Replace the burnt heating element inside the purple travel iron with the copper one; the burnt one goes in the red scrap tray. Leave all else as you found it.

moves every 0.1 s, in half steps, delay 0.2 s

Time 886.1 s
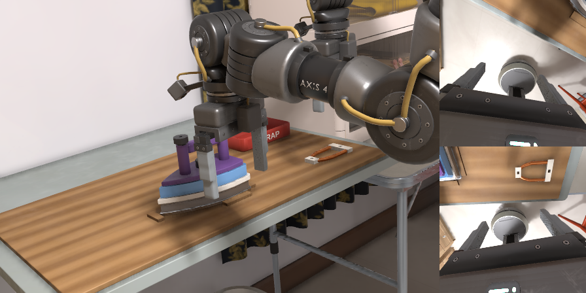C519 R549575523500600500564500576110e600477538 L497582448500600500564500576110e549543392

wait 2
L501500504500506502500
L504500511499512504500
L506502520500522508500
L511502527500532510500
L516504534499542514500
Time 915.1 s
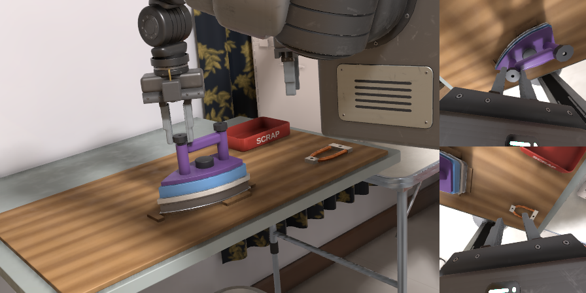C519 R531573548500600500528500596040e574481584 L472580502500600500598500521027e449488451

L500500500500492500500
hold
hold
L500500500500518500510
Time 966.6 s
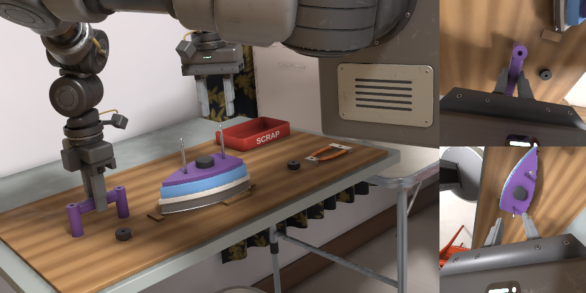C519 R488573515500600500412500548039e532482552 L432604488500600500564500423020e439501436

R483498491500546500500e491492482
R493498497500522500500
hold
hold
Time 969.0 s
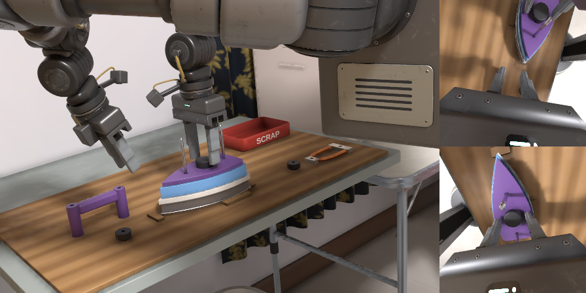C519 R482595510501600500435501576051e523498545 L454587495540585534565500424032e431507410

R502500502 L573512533527500467500
L553528531513500484500
L541538530
L532536525
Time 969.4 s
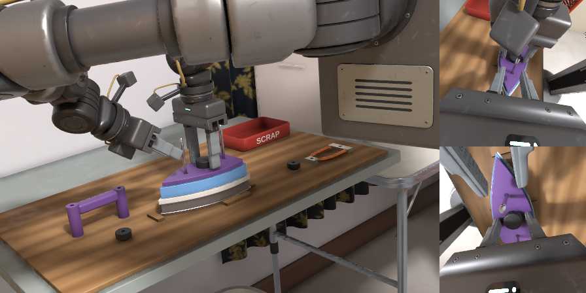C519 R482596510500600500435500576051e523498545 L471586501562559552565500424032e431523405

L521530516
L511524508
L502520500
L500516498
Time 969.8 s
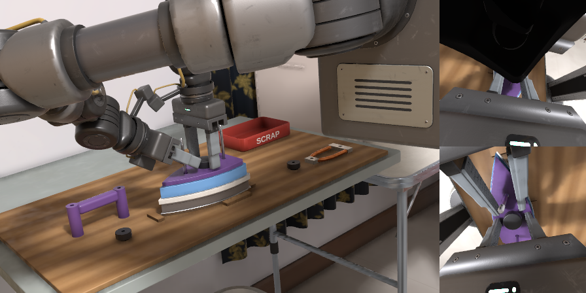C519 R482596510500600500435500576051e523498545 L476593506562558553565500424032e432528409

hold
hold
hold
hold
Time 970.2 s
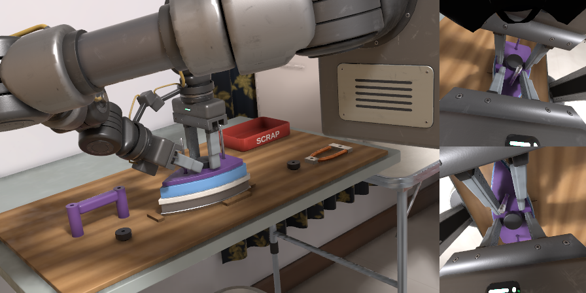C519 R482595510500600500435500576051e523498545 L477594506563557553565500424032e432529409

R500500500500500500460
R500500500500500500460
R500500500500500500460
R500500502500500500460
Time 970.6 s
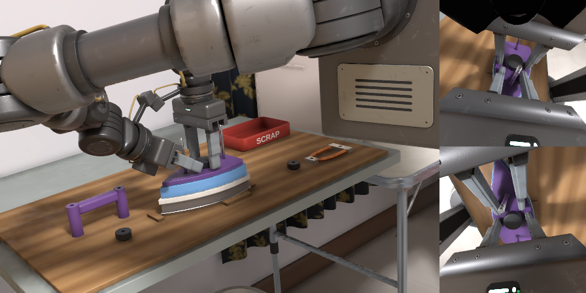C519 R482596510500600500435500576051e523498545 L477594506563557553565500424032e432529409

R500500500500500500463
hold
R500498500
R500494500 L500510500
R500490500 Le499494504
R500484500 L500512498
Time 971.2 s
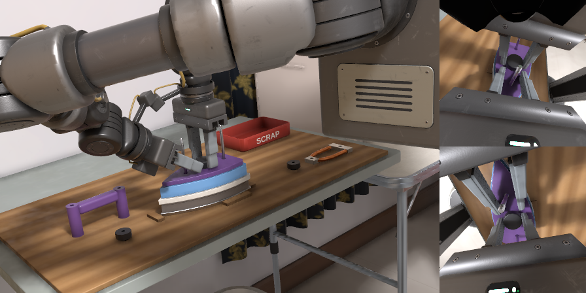C519 R482596510500600500435500576037e523498545 L477594506563557553565500424032e432529409

R500478500
R500470500 L501514496
R500472500 L503516496
R500482500 L500518498
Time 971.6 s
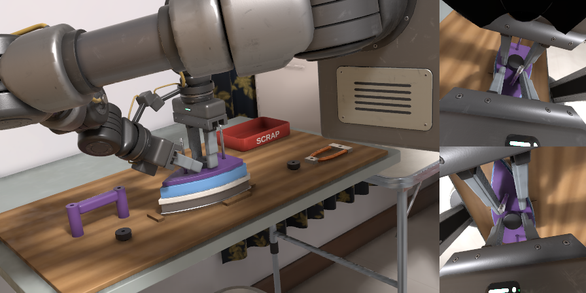C519 R482593510500600500435500576037e524496546 L476594506563557553565500424032e432528409

R498488502
R498494502
hold
hold
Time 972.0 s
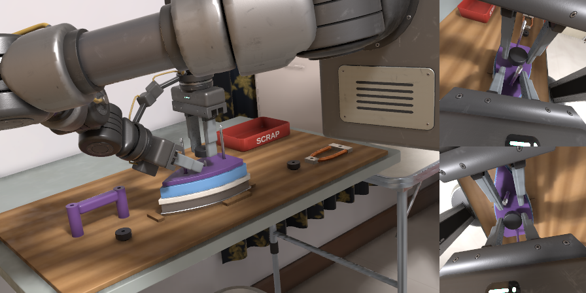C519 R482589510500600500435500576037e525494546 L476594506563556554565500424032e432528409

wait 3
R498502502
R497502504
hold
hold
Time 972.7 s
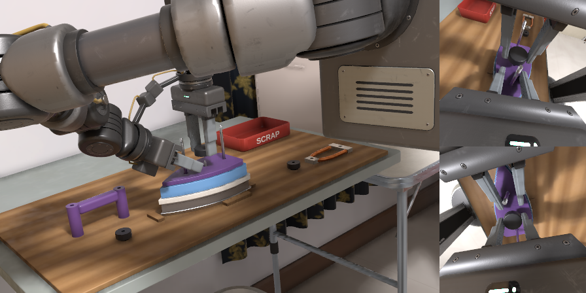C519 R482589510500600500435500576037e524494546 L477594506563556554565500424032e432529409

hold
R498482502 L499500496498500502540
R498460502 L493482493498500502540
R500438502 L478456479497502504540
R506430503 L462436464497510506540
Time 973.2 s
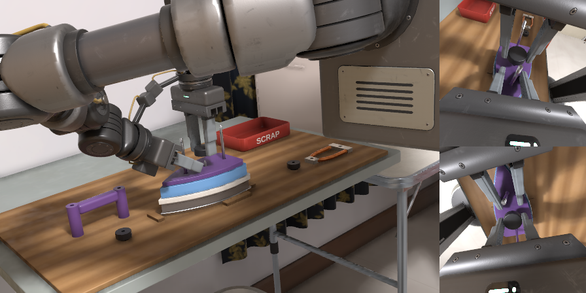C519 R482587510500600500435500576037e525492546 L476594505563557553565500424036e432528408

R519434520e527450519 L458436453491542517540
R534452543e539458540 L465452450484576529538
R551474573e555470564 L468462457484600542500
R566498590e562490577 L470470464487608548500
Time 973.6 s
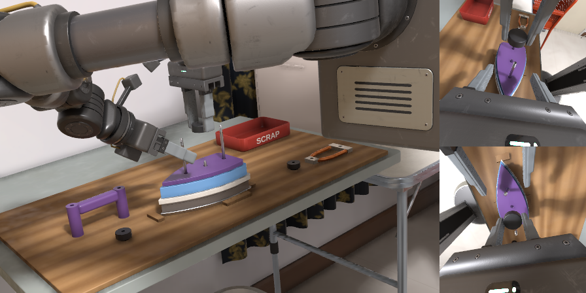C519 R483575512500600500435500576037e530483550 L470583498567563540551501414093e431511413

R570518593e566506582 L468472467496610550500e582364653
R569534587e562520577 L464470464507612550500e583394620
R560554577e554534568 L463474468516610546500e563428573
R554568570e547542560 L464474475522612543500e546438537
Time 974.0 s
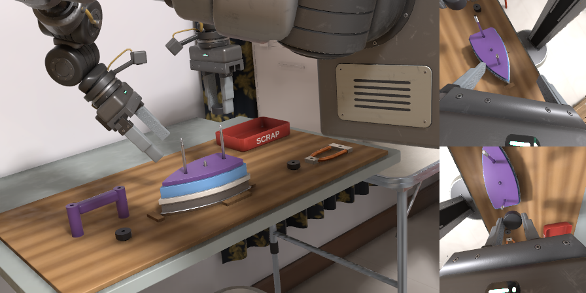C519 R496575530500600499435500576037e543483565 L463577491553584491481502402110e444486440

R550578567 L473478491528614536500e530446512
R550580567 L493480507529614528500e526448501
R550580567 L519486528529614518500e529456508
R551582565 L544490547527616509500e537460519
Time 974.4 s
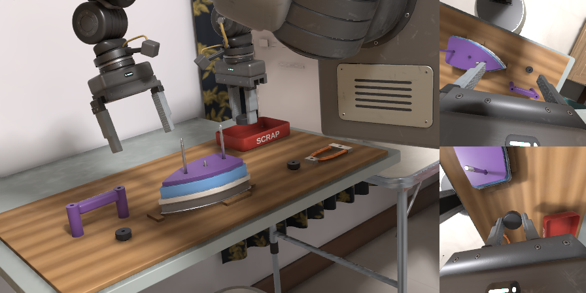C519 R506588544500600500435500576037e551492576 L457573487516597480419501441110e451475444

R542582555 L567498564520614502500e545474541
R530580543 L585506578515612499500e552484557
R516564523 L590508581513606496500e555492562
R506546509 L589508576511600494500e554496557
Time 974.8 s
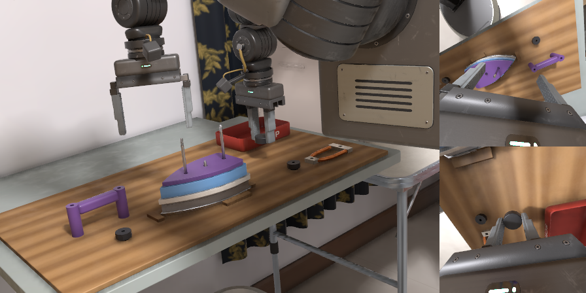C519 R515605555500600500435500576037e559503583 L467571497499600492401500516110e459469451

R500524500 L572504559507580493500
L551504542505558495500
L526502521503530496500
L508502510
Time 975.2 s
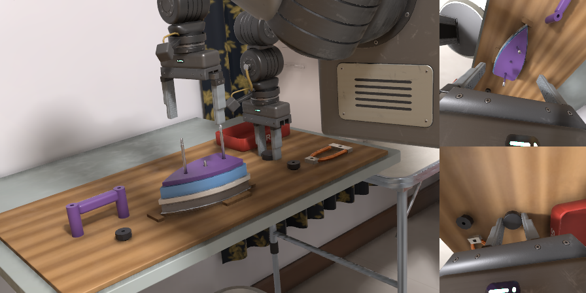C519 R516612558500600500435500576037e559507583 L483572511499600499429500570110e469468461

hold
hold
hold
hold
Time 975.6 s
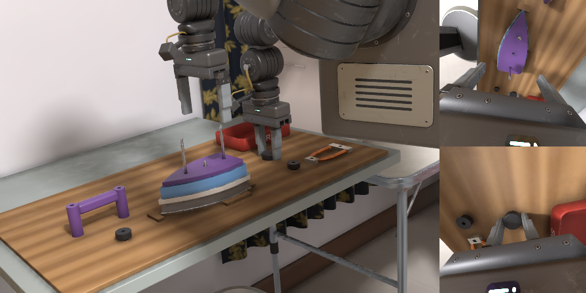C519 R516612558500600500435500576037e559507584 L485573513500600500435500576110e469468462

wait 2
L507516505510500490500
L513534509516500481500
L511556508516500481500
L505570505
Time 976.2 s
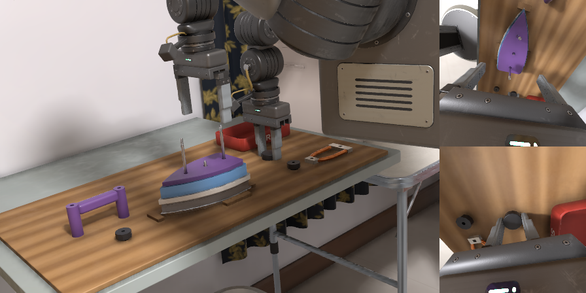C519 R516612558500600500435500576037e559507583 L486574513504600504435500576110e465472459

L504578503503500496500
L502580500
L500578500
L498578500
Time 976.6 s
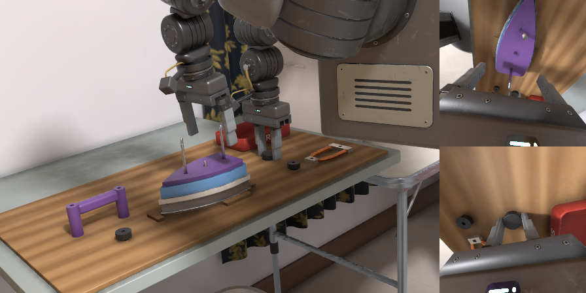C519 R516612558500600500435500576037e559507584 L487588514511599508435500576110e460484462

L500568500
L500556500
L500538500e491538502
L500526500e490532498
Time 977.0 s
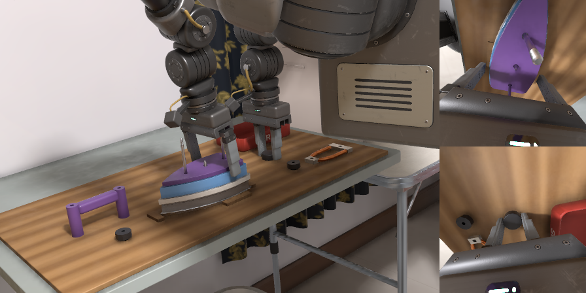C519 R516612558500600500435500576037e559507584 L487603514511599508435501576110e459494465

hold
hold
L500500500
hold
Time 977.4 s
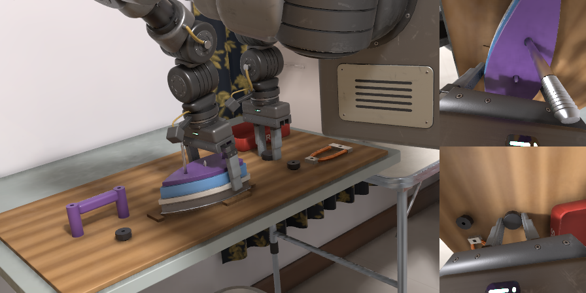C519 R516612558500600500435500576037e559507584 L487607514511599509435500576110e458498465

hold
R500502498500500500540 L500500500500500500460
R500502498500500500540 L500500500500500500460
R500502498500500500540 L500500500500500500460
R500500500500500500540
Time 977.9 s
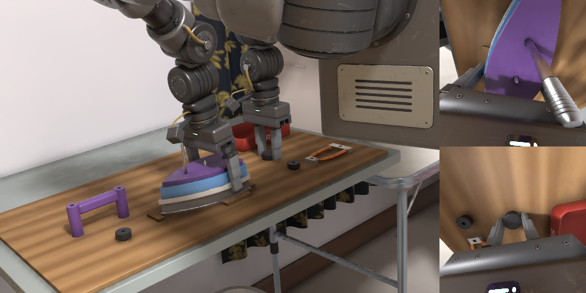C519 R517613557500600500435500576049e559508584 L487607514511599509435500576110e458499465

R498500502500500500540 L500500500500500500490
R498500500500500500532 L500500500500500500490
L500500502500500500490
R500500500
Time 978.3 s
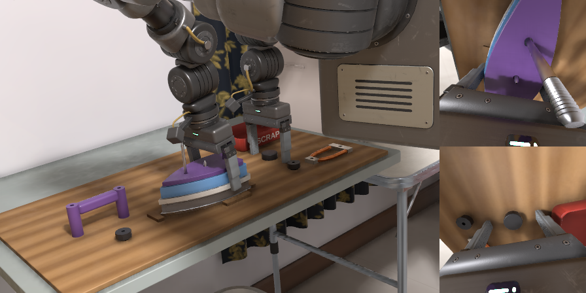C519 R516613557500600500435500576106e559508583 L487607514511599509435500576103e458499465

R500500500500500500500 L500488500
L500470500
L500450500
L500432500
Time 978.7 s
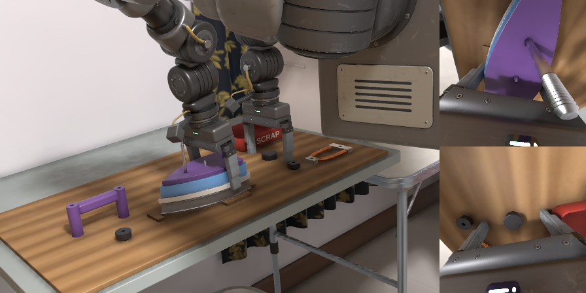C519 R516613557500600500435500576110e559508583 L487605514511599509435500576103e458497464

L500424498
L500422498
R500490500 L500422500
R500472500 L500422500
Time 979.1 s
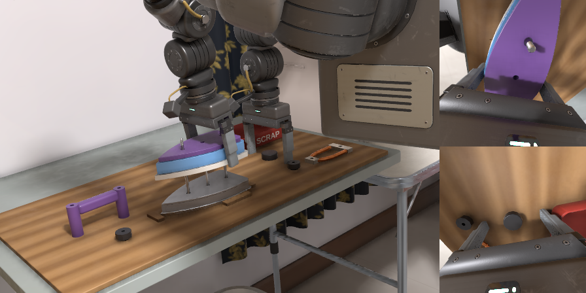C519 R516613557500600500435500576110e559508583 L487591514511599509435500576103e458487461

R497448495 L498424498
R491428484 L493426493
R476422465 L474440479
R458430443e458448465 L449460459
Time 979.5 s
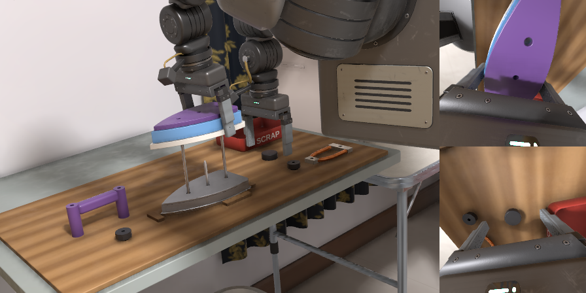C519 R516604556500600500435500576110e560502583 L486576514510599509435500576103e459476456

R445442424 L424482438
R441450417 L412496430e454488422
R441452417 L408500427e458492421
R442452419 L412500428e462494421
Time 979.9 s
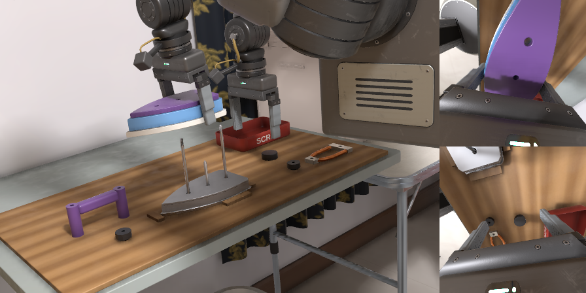C519 R506591543500600500435500576110e550493575 L473571503511599509435500576103e452472443

R442450419 L416500429e459508419
R442450419 L414500428e457518416
R442452421 L412500428e458528414
R444454422 L414500430e465528420
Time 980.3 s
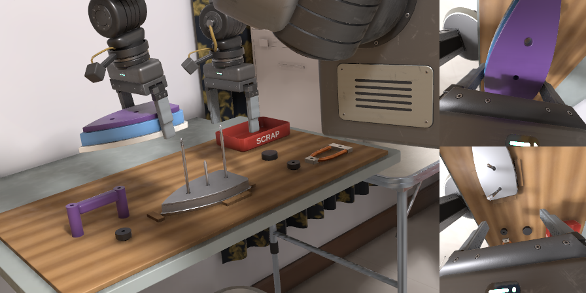C519 R495582528500600500435500576110e538487563 L457571489511599509435500576103e444473427

R456462434500498500500 L428500441
R466470453 L447498457
R481482472 L468498475
R492492488
